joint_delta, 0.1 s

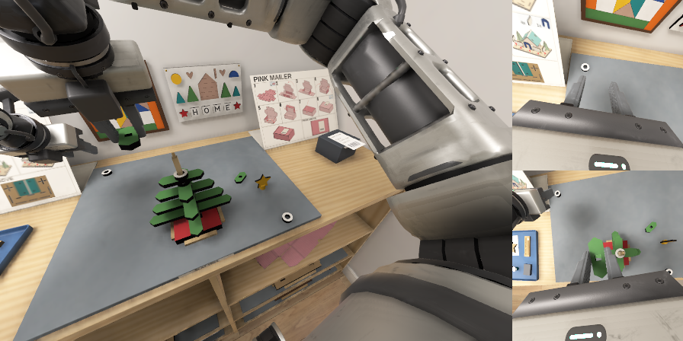R joints 118 15 -84 101 -90 96 86, 432 3 281, 50 0 -87, 0 -100 -1, 25. L joints 86 33 -77 77 -119 61 33, 675 155 159, 69 -17 -71, -24 -97 0, 44. Torso joints 370. Base. Head -31 39. Camera 113 -44 404, 66 -40 -63, -52 -86 0

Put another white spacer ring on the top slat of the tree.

R500499500499500501500475 L499502500502500499500500 B500500460
